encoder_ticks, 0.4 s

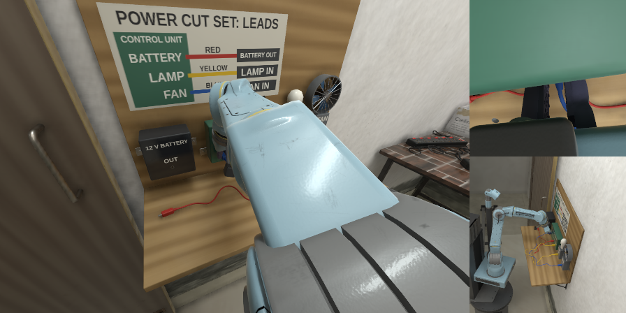R joints 72 -18 84 97 7 66 -35, 467 230 989, 45 19 -87, 40 -91 1, 12. Torso joints 249. Base. Head 1 32. Camera 30 186 1258, 85 1 -53, 1 -100 0
2872,1848,3006,3152,2128,2803,1654,12,249,0,0,2048,2057,2415

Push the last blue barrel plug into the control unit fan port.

2867,1848,3001,3154,2128,2801,1654,26,249,0,0,2048,2056,2415
